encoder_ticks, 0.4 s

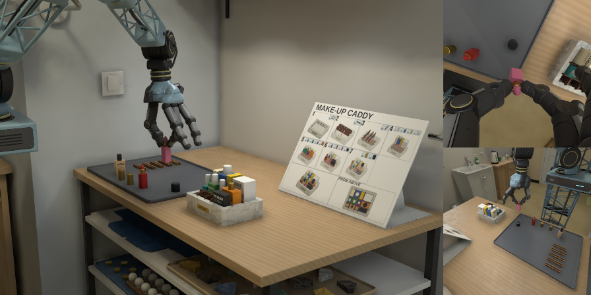R joints 73 53 80 129 -68 62 111, 540 -123 177, 2 -6 -100, 44 -89 6, 10, tips 0 -19 175, 30 94 176, 0 14 178, -30 102 174. Torso joints 531. Camera -156 -1680 544, 48 85 -22, 87 -50 -1
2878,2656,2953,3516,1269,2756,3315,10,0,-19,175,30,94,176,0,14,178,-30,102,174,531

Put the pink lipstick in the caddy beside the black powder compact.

2962,2679,2925,3427,1273,2777,3214,0,0,-11,173,30,94,176,0,2,173,-30,107,171,531
